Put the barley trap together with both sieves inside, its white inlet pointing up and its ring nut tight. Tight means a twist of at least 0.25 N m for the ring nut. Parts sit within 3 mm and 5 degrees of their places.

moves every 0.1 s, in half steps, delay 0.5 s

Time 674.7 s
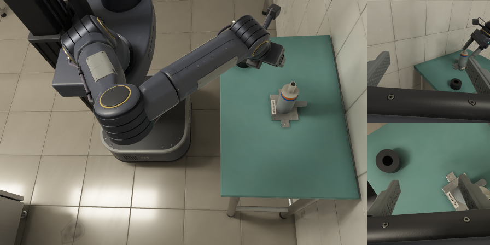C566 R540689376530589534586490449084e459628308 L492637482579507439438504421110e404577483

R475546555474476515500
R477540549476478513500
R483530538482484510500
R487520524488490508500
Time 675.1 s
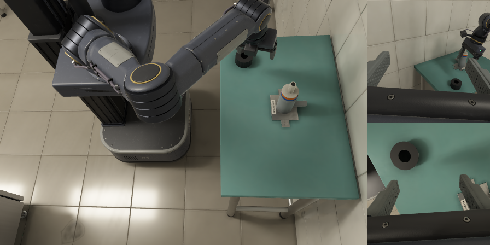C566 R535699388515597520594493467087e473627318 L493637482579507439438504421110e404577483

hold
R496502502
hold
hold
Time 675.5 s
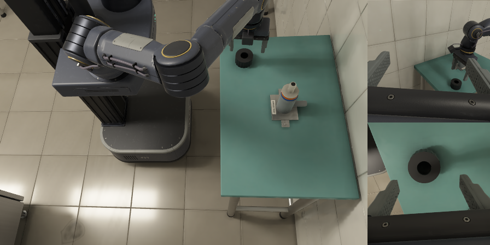C566 R530709399503600503599498483087e486629332 L493637482579507439438503421110e404577483

hold
hold
hold
R500500500
hold
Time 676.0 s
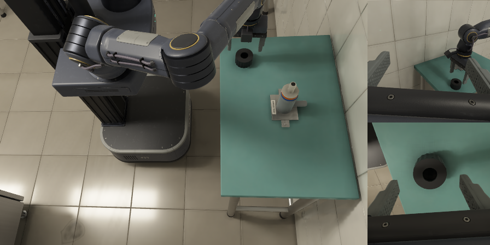C566 R529711401500600500599500486087e490630337 L492637482579507439438503421110e404577483

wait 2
R498512498500500500497
R498528498
R500548498e510530498
R500556498e512538498
R500552498500500500497
R498536498500500498497
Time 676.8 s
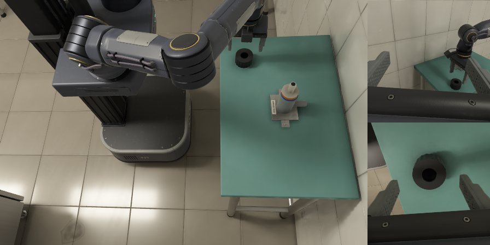C566 R529711401500600500599500486087e490630337 L492637482579507439438503421110e404577483

R498520498
R498508500500500500497
hold
R498498500500500500497
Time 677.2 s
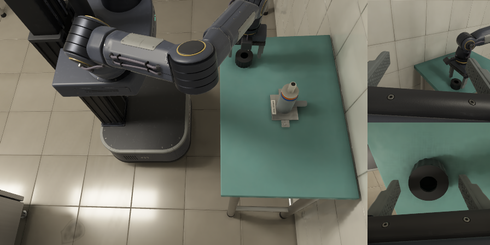C566 R529721401500600500599500486084e492636337 L492637482579507439438503421110e404577483

hold
R498498500500500500478
hold
hold
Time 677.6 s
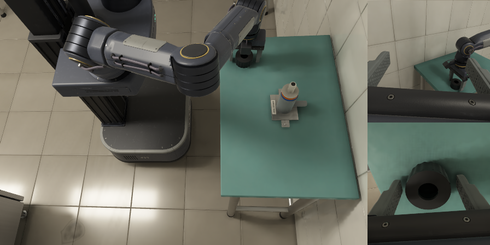C566 R530725400500600500599500486078e493639337 L492637482579507439438504421110e404577483

hold
hold
hold
R498484500
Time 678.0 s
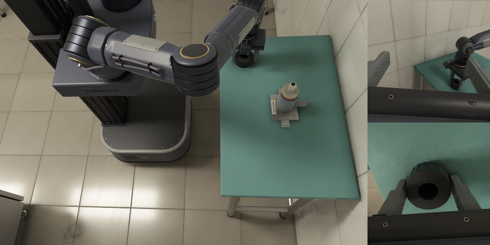C566 R529725400500600500599500486057e493639337 L492637482579507439438503421110e404577483

R500466498500498500500
R508442484500488498500
R517426470500478500500
R523418457500468500500
R525420451500464500500
R529420447500462500500e475480475
R529422445500462500500
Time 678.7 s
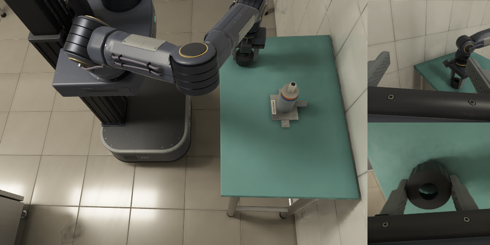C566 R530722400500600500599500487057e492637337 L492637482579507439438503421110e404577483

R529428445500460500500
R531432443500460500500
R533444441498462500500
R536452435498462500500
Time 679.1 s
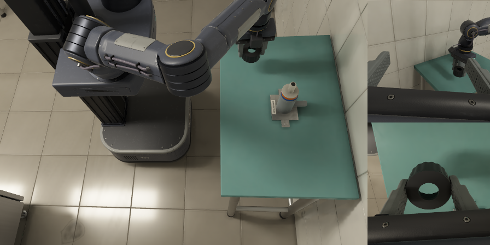C566 R534706393500600500600500507057e487630333 L492637482579507439438503421110e404577483

R538466429500460500500
R542478423500460500500
R542492423500464500500
R542500427500466500500
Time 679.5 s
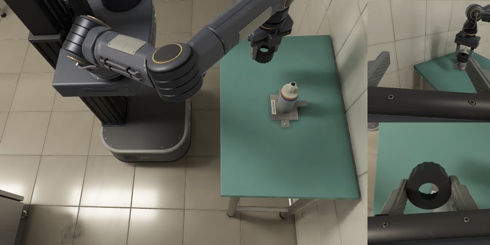C566 R541691381500600501594500534057e483627329 L492637482579507439438504421110e404577483

R531502443498474498500
R519500464498482498500
R508498482
hold
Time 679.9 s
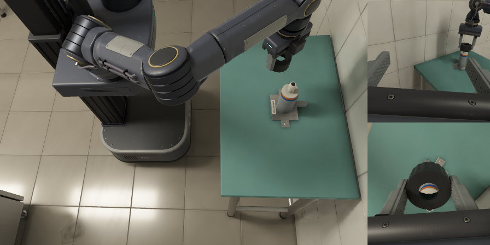C566 R549684367500600501581500558057e481627327 L492637482579507439438503421110e404577483

hold
hold
hold
R498508502500500500508
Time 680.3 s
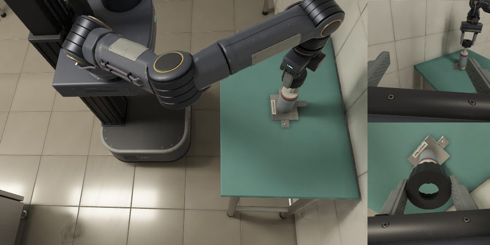C566 R556684355500600500569500572057e483630327 L493637482579507439438504421110e404577483

R500522502
R500540500
R498552500
R498554500
R498546500
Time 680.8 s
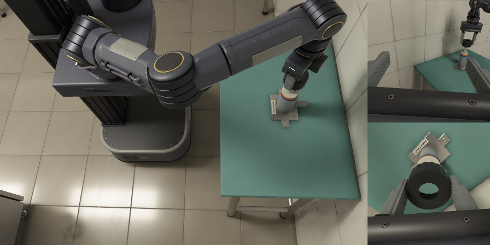C566 R556684354500600500568500573057e483630327 L492637482579507439438504421110e404577483

R498538500
R496530502
R498520502
R498516500
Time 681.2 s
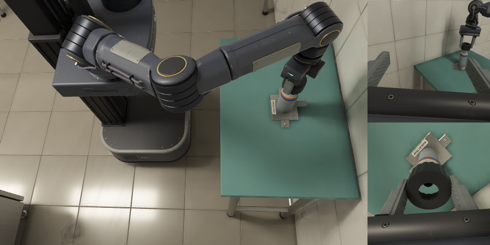C566 R556692354500600500568500573057e483634326 L492637482579507439438504421110e404577483

hold
hold
hold
R498498500500500500510
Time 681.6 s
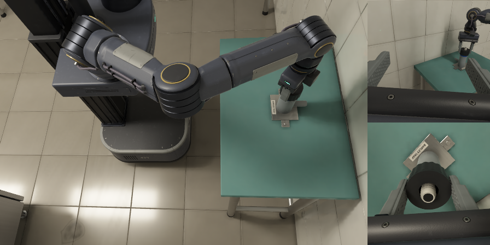C566 R556700354500600500568500573057e484638325 L492637482579507439438504421110e404577483

hold
hold
hold
hold
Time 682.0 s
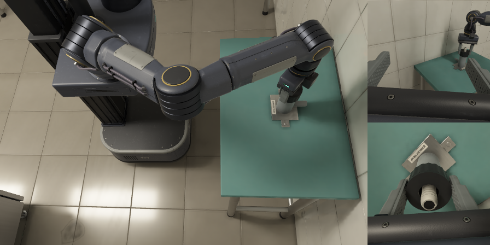C566 R556703354500600500568500573058e484639324 L492637482579507439438504421110e404577483

hold
R498496500
R500494500500496500500
R500494500500472500500
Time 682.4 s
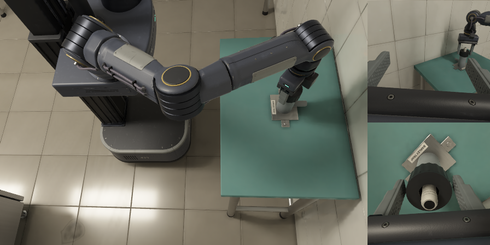C566 R556703354500600500568500573068e484639324 L492637482579507439438504421110e404577483

R500496502500450500500e504512500
R498498500500458500500
hold
R498498500500496500500
R498498502500500500478
hold
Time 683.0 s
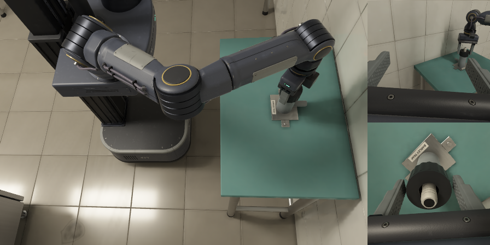C566 R557702354500600500563500578068e484639324 L492637482579507439438504421110e404577483

hold
hold
hold
hold
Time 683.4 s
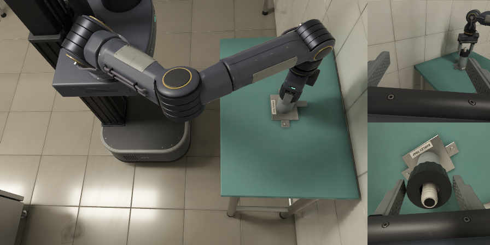C566 R557702354500600500547500588068e484640324 L492637482579507439438504421110e404577483

R498498500500506500490
R498498500500544500500
R498500502500586500500
R498500502500608500500
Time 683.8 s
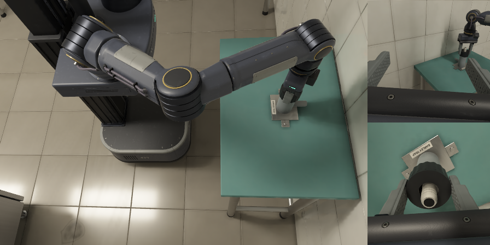C566 R557702354500600500547500588057e484640324 L492637482579507439438504421110e404577483

R498500502500616500500
R498500500500616500500
R498500500500612500500
R498500500500614500500
R498500502500614500500e502494504
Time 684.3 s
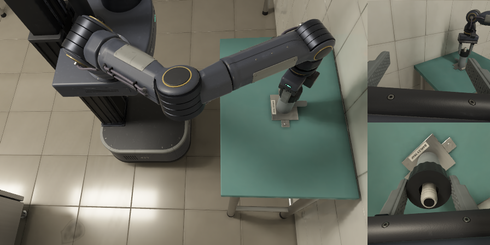C566 R557702354500600500570500571057e484639324 L492637482579507439438504421110e404577483

R498500502500614500500
R498500500500614500500
R498500500500616500500
R498500500500614500500
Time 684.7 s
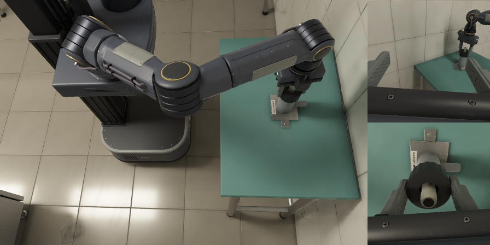C566 R557702354500600500600500498057e484636325 L492637482579507439438504421110e404577483

R498500500500614500500
R498500502500614500500
R498500502500614500500
R498500502500616500500
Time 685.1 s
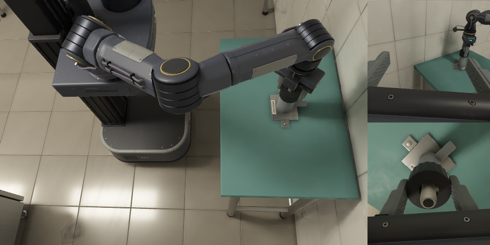C566 R557702354500600500567500426057e484634326 L492637482579507439438504421110e404577483

R498500500500614500500
R498500500500614500500
R498500500500614500500e502492508
R498500500500614500500
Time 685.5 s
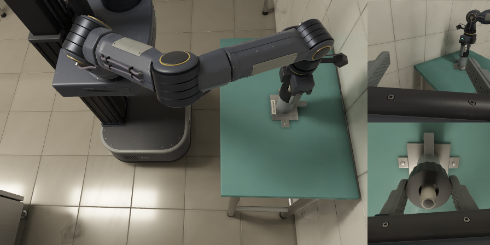C566 R557702354500600500494500400057e484631328 L492637482579507439438504421110e404577483

R498500502500614500500
R498500502500614500500
R498500502500616500500
R498500500500606500500
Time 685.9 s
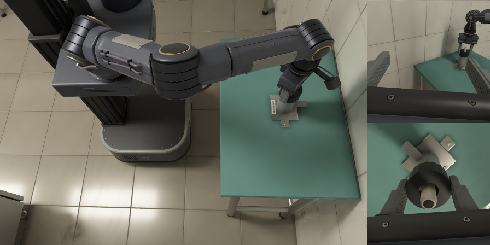C566 R557702354500600500423500436057e484627330 L492637482579507439438504421110e404577483

R498500500500568500500
hold
hold
hold
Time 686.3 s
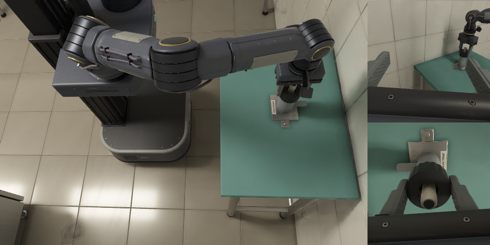C566 R557703354500600500401500511057e484625332 L492637482579507439438504421110e404578483

R498498500500500500510
hold
hold
hold
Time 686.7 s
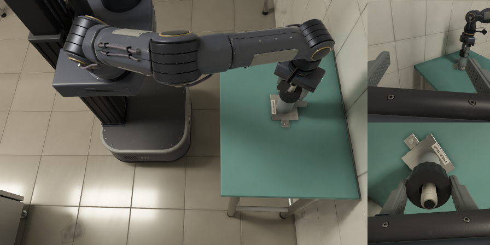C566 R557703354500600500419500558057e484623334 L492637482579507439438504421110e404578483

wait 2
R498498502500476500500
R498498502500432500500
R498500500500398500500
R498500500500388500500
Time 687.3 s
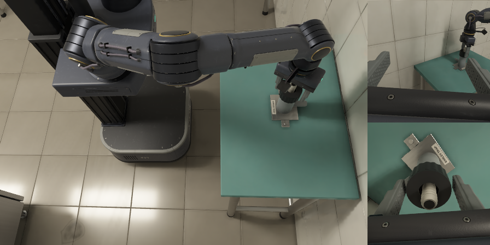C566 R557703354500600500419500558067e484623334 L492637482579507439438504421110e404578483

R498498500500388500500
R498498502500386500500
R498498500500384500500
R500500500502386500500
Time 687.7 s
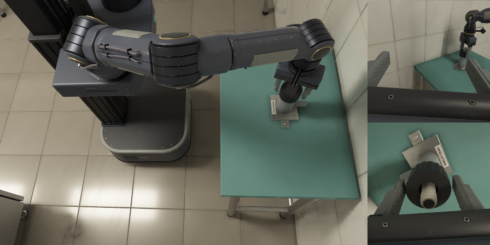C566 R557703354499600500405500531067e484623333 L492637482579507439438504421110e404578483

R500498500502386500500
R498498500500386500500e500522486
R498498500500386498500
R498500500500384498500
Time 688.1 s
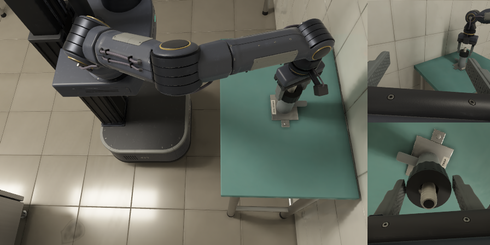C566 R556703354499600499411499454067e484626331 L492637482579507439438504421110e404578483

R498500502500384500500
R498498502500384500500
R498498500500386500500
R498498500500386500500
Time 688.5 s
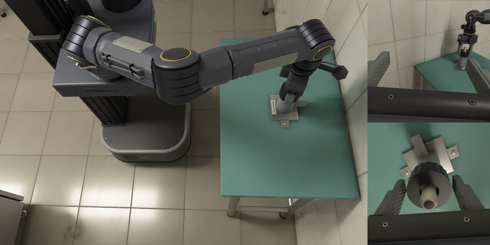C566 R557703354500600500472500404067e484630329 L492637482579507439438504421110e404577483

R498498502500384500500
R498498500500384500500
R498498500500386500500
R498498500500384500500
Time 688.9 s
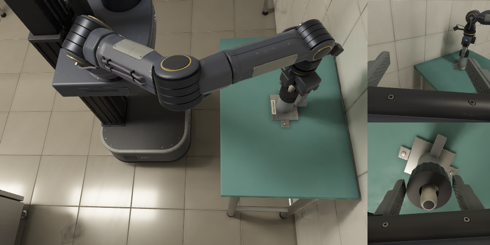C566 R557703354500600500551500414067e484633327 L492637482579507439438503421110e404577483

R498498502500388500500
R498500502500388500500
R498500500500386500500e502518496
R498498500500384500500
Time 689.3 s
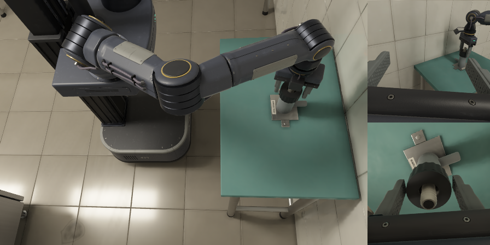C566 R557703354500600500597500478067e484636326 L492637482579507439438504421110e404577483

R498498500500410500500
R498498500500454500500
R498498500500486500500
hold
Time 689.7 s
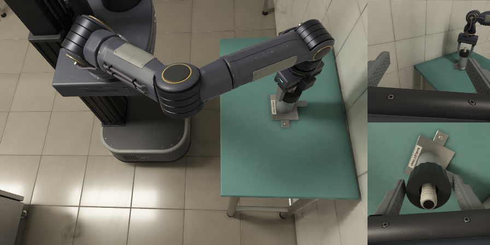C566 R557703354500600500584500555067e484638325 L492637482579507439438504421110e404577483

R498498502500500500479
hold
hold
hold
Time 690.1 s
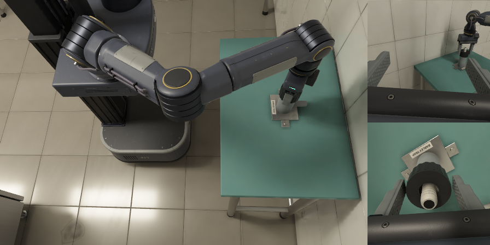C566 R557703354500600500546500589067e484640324 L492637482579507439438504421110e404577483

hold
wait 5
R500498500500524500490
R500498500500568500490
R500498500500602500500
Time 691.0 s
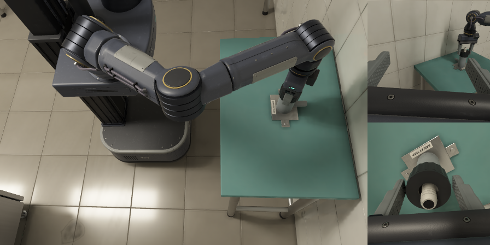C566 R557703354500600500546500589065e484640324 L492637482579507439438504421110e404577483

R500498500500614500500
R500498500500616500500e500494502
R498498500500616500500
R498498500500614500500
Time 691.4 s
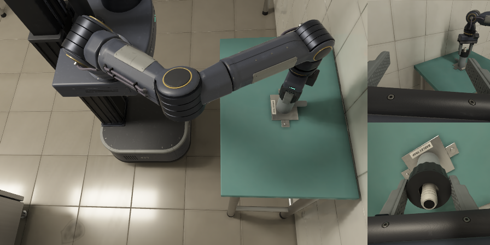C566 R557703354500600500550500586057e484640324 L492637482579507439438504421110e404577483

R498498500500614500500
R498498500500614500500
R498498500500616500500
R498498500500612500500
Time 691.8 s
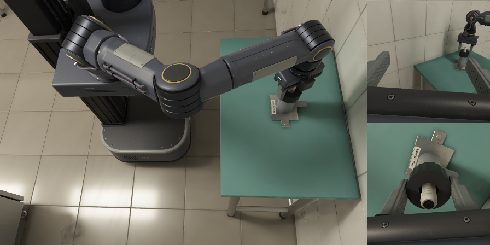C566 R557703354500600500596500529057e484638325 L492637482579507439438504421110e404577483

R498498500500616500500
R498498500500616500500
R498498500500616500500
R498498500500614500500e502490508
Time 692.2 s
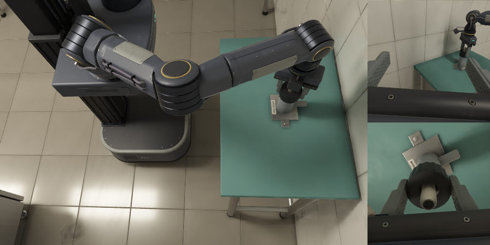C566 R557703354500600500587500450057e484635326 L492637482579507439438503421110e404577483

R498498500500612500500
R498498502500612500500
R498498502500614500500
R498498502500614500500
